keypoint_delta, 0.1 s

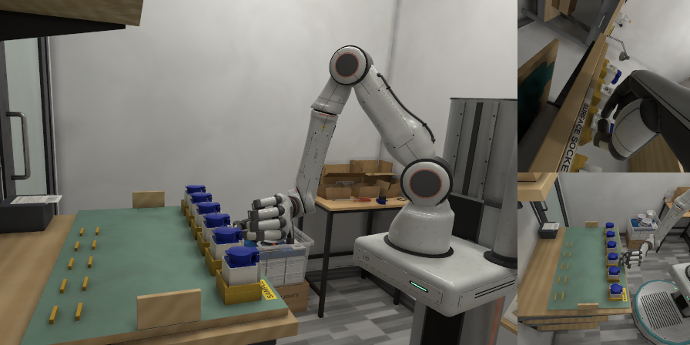R -44 320 844, -93 9 -35, 34 -13 -93, 0, tips 25 54 154, 26 80 157, 9 62 105, -14 57 94, -30 56 85. Base. Camera 380, 1 19 98, 100 -5 0

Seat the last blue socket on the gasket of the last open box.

R496501498t500500500i500500500m500500500r500500500l501500500 B500500500
